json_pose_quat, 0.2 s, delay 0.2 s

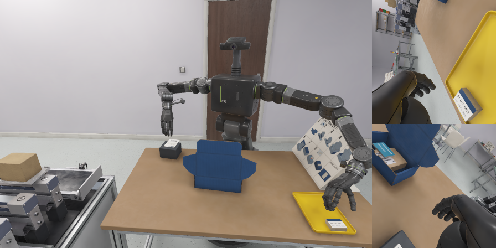R 378 -268 202, 0 0 -100, 82 58 0, 71, tips 15 4 124, 21 90 125, 4 90 125, -12 91 122, -28 91 108. L 468 625 101, 48 26 -84, -47 88 0, 77, tips 15 -1 124, 21 -93 125, 4 -93 125, -13 -93 121, -27 -94 107. Base. Camera 1317 455 727, -78 -50 -37, -53 85 -3
{"right": {"position": [0.378, -0.268, 0.202], "rotation": [0.003, 0.460, 0.888, 0.000], "gripper": 0.071, "thumb": [0.015, 0.004, 0.124], "index": [0.021, 0.090, 0.125], "middle": [0.004, 0.090, 0.125], "ring": [-0.012, 0.091, 0.122], "little": [-0.028, 0.091, 0.108]}, "left": {"position": [0.468, 0.625, 0.101], "rotation": [0.277, -0.232, 0.930, 0.069], "gripper": 0.077, "thumb": [0.015, -0.001, 0.124], "index": [0.021, -0.093, 0.125], "middle": [0.004, -0.093, 0.125], "ring": [-0.013, -0.093, 0.121], "little": [-0.027, -0.094, 0.107]}, "base": [0.000, 0.000, 0.000]}

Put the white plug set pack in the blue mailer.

{"right": {"rotation": [0.002, 0.460, 0.888, 0.000], "gripper": 0.072, "little": [-0.028, 0.092, 0.108]}, "left": {"position": [0.469, 0.625, 0.075], "rotation": [0.275, -0.243, 0.927, 0.070], "gripper": 0.075, "thumb": [0.016, -0.001, 0.124], "index": [0.021, -0.091, 0.125], "middle": [0.004, -0.092, 0.125], "ring": [-0.013, -0.092, 0.121], "little": [-0.027, -0.093, 0.107]}}
